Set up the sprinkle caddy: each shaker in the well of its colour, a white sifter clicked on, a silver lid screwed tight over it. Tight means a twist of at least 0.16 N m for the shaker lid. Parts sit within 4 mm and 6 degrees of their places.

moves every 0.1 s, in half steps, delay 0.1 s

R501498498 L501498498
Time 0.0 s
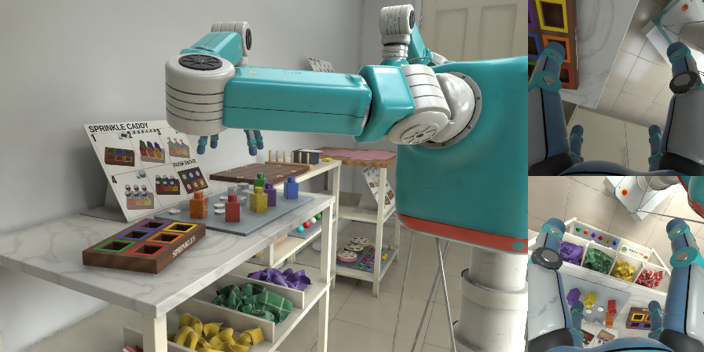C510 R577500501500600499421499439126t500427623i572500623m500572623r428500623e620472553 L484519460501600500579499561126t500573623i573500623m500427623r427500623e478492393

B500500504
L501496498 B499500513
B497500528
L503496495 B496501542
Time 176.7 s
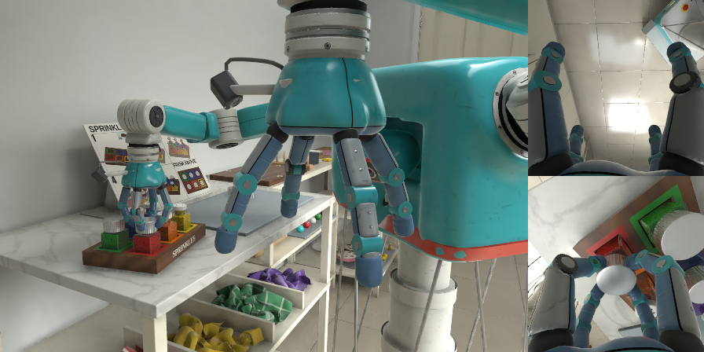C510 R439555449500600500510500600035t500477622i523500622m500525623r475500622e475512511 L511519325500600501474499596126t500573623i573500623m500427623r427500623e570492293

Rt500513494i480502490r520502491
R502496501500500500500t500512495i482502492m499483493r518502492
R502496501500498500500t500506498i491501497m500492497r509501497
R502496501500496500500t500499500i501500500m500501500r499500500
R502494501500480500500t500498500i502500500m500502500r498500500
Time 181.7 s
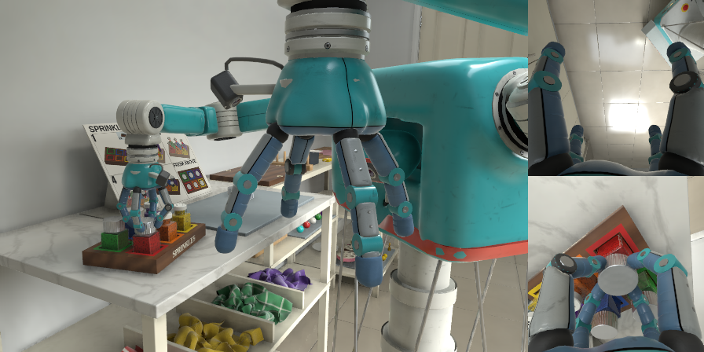C510 R439556449501600500405501531035t500477621i525500622m500526622r477500621e474508512 L511519325500600501474499596126t500573623i573500623m500427623r427500623e570492293

R500496500500610500500i465502478m501465478r530502483e501506498
R500496500500612500500i465502478m501465478r530502483
R500496500499610502500i465502478m502465478r530502483
R502496501499608502500i465502478m502465478r529502483
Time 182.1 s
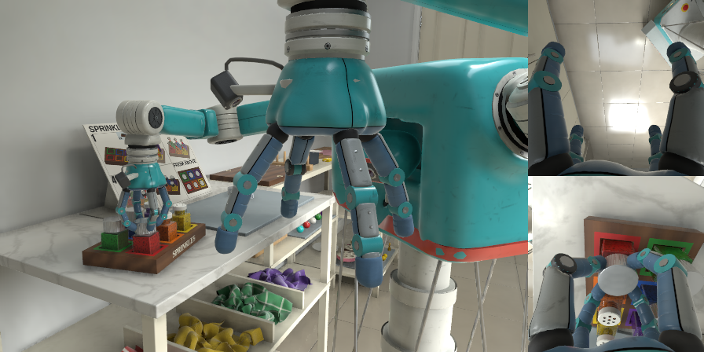C510 R439556449501600500458500591035t500477621i525500622m500526622r477500621e474510511 L511519325500600501474499596126t500573623i573500623m500427623r427500623e570492293

R502494501499582502500i465502478m502465478r529502483
R500496500500554500500i465502478m502465478r529502483
R500496500500528500500i465503478m502465478r529503484
Ri465503478m502465478r529503484
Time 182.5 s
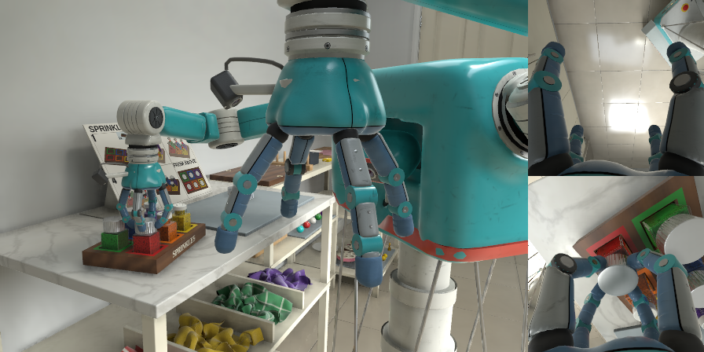C510 R439556449501600500512500599035t500477621i525500622m500526622r477500621e475512511 L511519325500600501474499596126t500573623i573500623m500427623r427500623e570492293

Ri465503478m502465478r529503484
Ri465503478m502465478r529503484
Rt500515493i472502485m502472485r523502489
R500494500499498502500t500505498i489501496m501489496r508501497
R500494500499492502500t500499500i501500500m500501500r499500500
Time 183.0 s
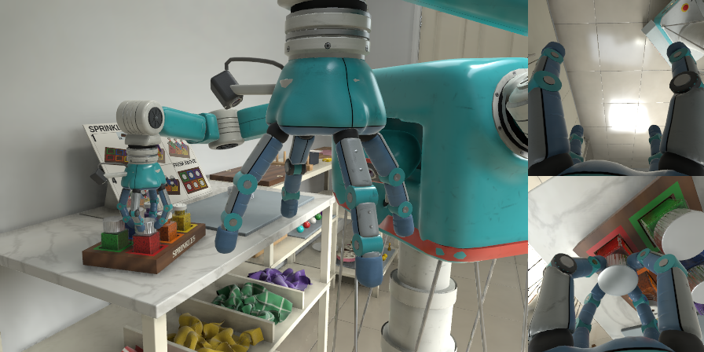C510 R439556449501600500512500599036t500477621i525500622m500526622r477500621e475512511 L511519325500600501474499596126t500573623i573500623m500427623r427500623e570492293

R502494501501474503500t500498500i502500500m500502500r498500500e498488504
R502494501502454501500t500497500i503500500m500503500r497500500
R502496501500428500500t500496500i503500500m500503500r497500500
R502498501500408500500t500494501i505500501m500504501r494500501
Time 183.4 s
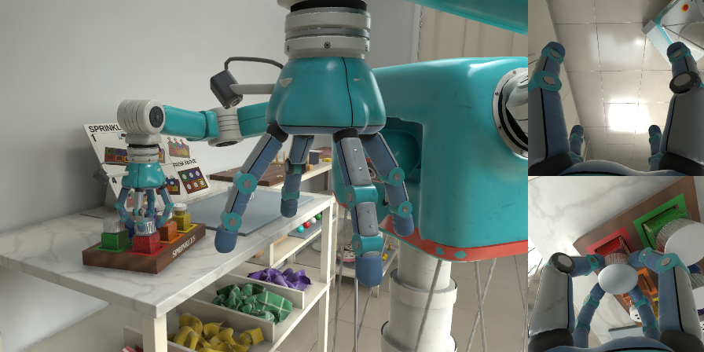C510 R439555449500600500478500597043t500473622i529500623m500529622r473500622e474510512 L511519325500600501474499596126t500573623i573500623m500427623r427500623e570492293

R502496501500400500500t500495501i504500500m500504501r494500501
R502496501500398500500t500496501i503500500
R502496501502398501500t500497501i502500500
R502496501502398501500m500501500
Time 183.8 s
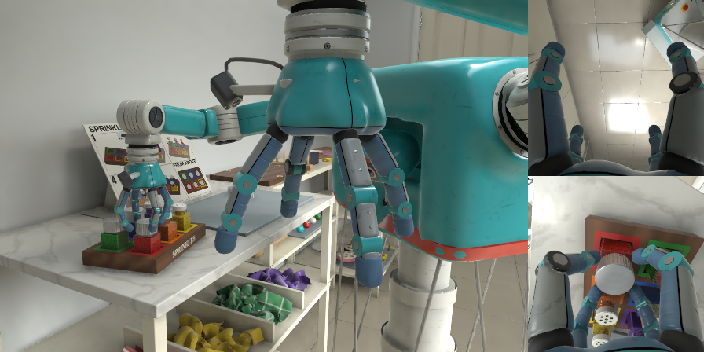C510 R439555449500600500423500563051t500468623i533500623m500533623r468500623e474509512 L511519325500600501474499596126t500573623i573500623m500427623r427500623e570492293

R502496501500398500500e498488504
R502496501500396500500m500501500r499500500
R503496499500398500500
R503496499500398500500
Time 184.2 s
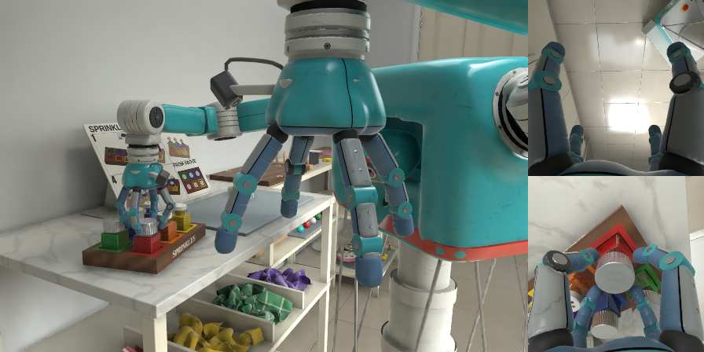C510 R439555449500600500402500482053t500467623i533500623m500533623r467500623e474507512 L511519325500600501474499596126t500573623i573500623m500427623r427500623e570492293

R502496501500398500500
R502496501502396501500
R502496501502396501500
R502496501500398500500e497488501
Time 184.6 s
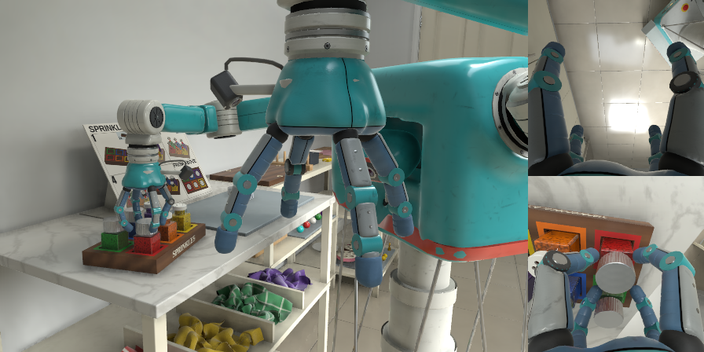C510 R439555449500600500435500424054t500467623i533500623m500534623r467500623e474505512 L511519325500600501474499596126t500573623i573500623m500427623r427500623e570492293

R502496501500400500500
R502496501500398500500
R502496501500396500500
R500496500502398501500
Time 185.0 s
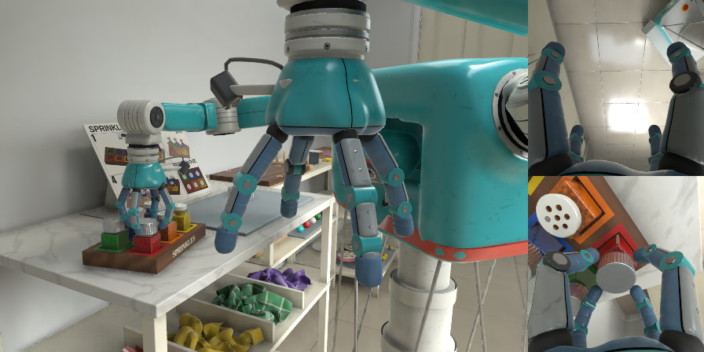C510 R439555449500600500505500400054t500467623i533500623m500534623r467500623e473504513 L511519325500600501474499596126t500573623i573500623m500427623r427500623e570492293

R500496500502398501500
R503498499500406500500
R502496501500440500500
R502496501500478500500
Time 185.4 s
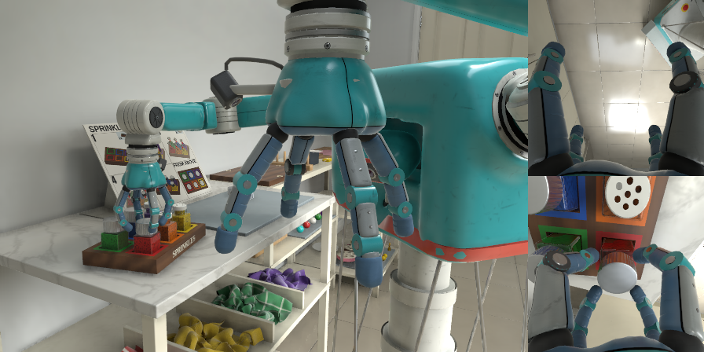C510 R439555449500600500569500427054t500467623i533500623m500534623r467500623e473503513 L511519325500600501474499596126t500573623i573500623m500427623r427500623e570492293

R502496501
hold
Rt500505500i496500500m500496500r503500500
R502498501i490500500m500490500r510500500
Rt500505500m500490500
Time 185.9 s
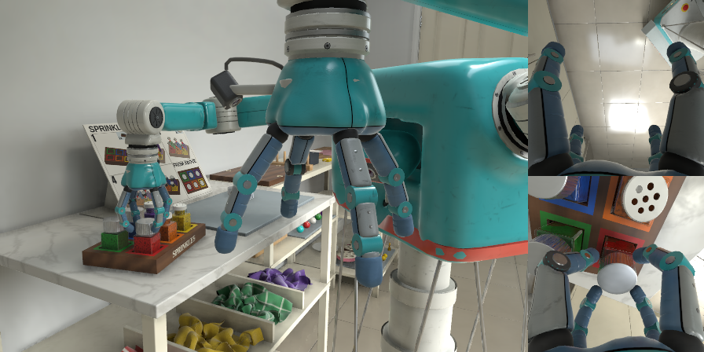C510 R439555449500600500572500430050t500469623i532500623m500532623r468500623e473503513 L511519325500600501474499596126t500573623i573500623m500427623r427500623e570492293

R502498501500502500500t500505500i495500500m500495500r504500500
R502496501500508500500t500505500i501500500m500496500r504500500
R502496501500520500500t500506498i491500497m500491497r508500498e500496500
R502496501500536500500t500513494i478500490m500478490r521500491
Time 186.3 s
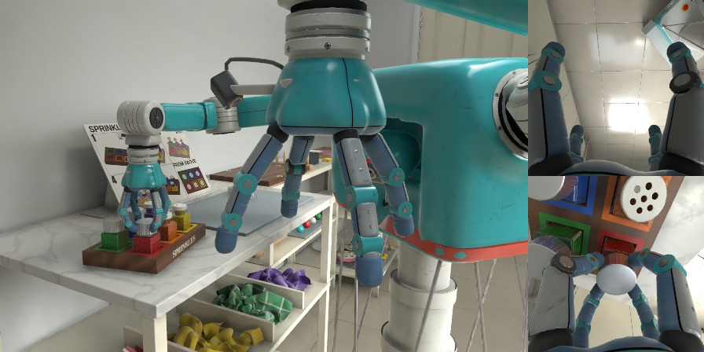C510 R439556449500600500566500425038t500475623i527500623m500526624r475500623e473503513 L511519325500600501474499596126t500573623i573500623m500427623r427500623e570492293

R502496501500568500500t500514493i476500489m500477489r521500490
R502496501500596500500t500512494i479500491m500480490r519500491
R500496500500606500500i480500491m500480491e500502500
R500496500499610502500t500512495r519500491
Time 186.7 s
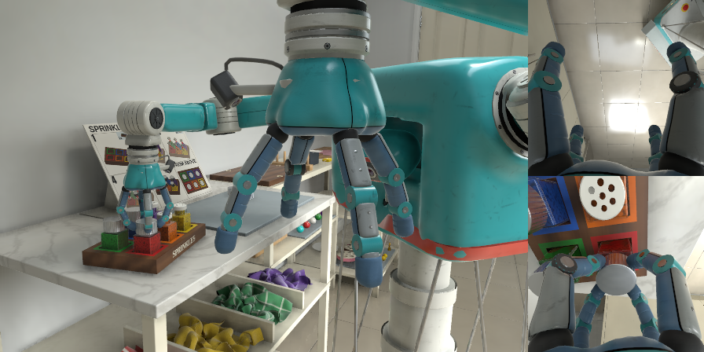C510 R439556449500600500509500400035t500476622i525500623m500524623r476500622e473504513 L511519325500600501474499596126t500573623i573500623m500427623r427500623e570492293

R500494500499610502500t500513494i478500489m500478489r520500490
R502496501500612500500t500514494i477500489m500477489r521500490
R502496501500612500500
R500496500500612500500r522500489e502502501
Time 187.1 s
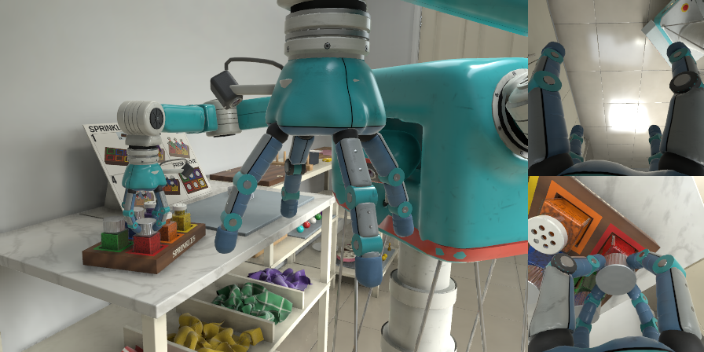C510 R439556449500600500440500420035t500476622i524500622m500524623r476500622e474506512 L511519325500600501474499596126t500573623i573500623m500427623r427500623e570492293

R500496500499610502500
R500494500499610502500
R502496501498610499500
R502496501498608499500
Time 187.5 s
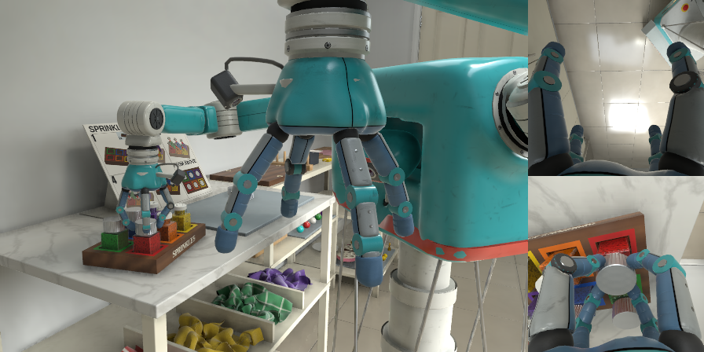C510 R439556449500600500400500500035t500476622i524500622m500524623r476500622e474507512 L511519325500600501474499596126t500573623i573500623m500427623r427500623e570492293

R503496499499596502500
R501496498499580502500e500500500
R500496500500560500500
R500494500500542500500
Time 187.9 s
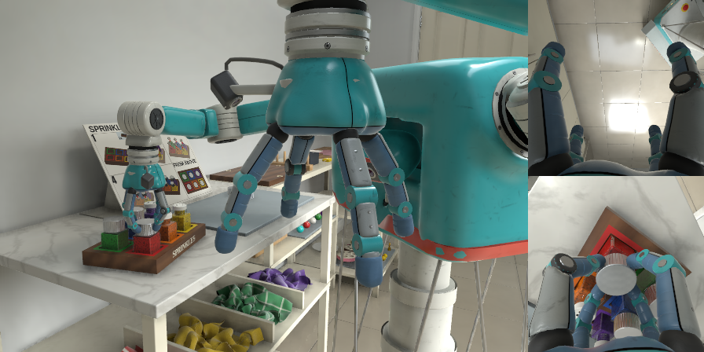C510 R439556449500600500418500557035t500476622i524500622m500524623r476500622e474508512 L511519325500600501474499596126t500573623i573500623m500427623r427500623e570492293

R500494500499534502500t500515493i475500488m500476488r523500488
R500496500499530502500t500517492i473500486m500473485r526500486
R500496500499522502500t500520490i470500483m500470482r529500483
R500494500500516500500i468500481m500469481r530500482
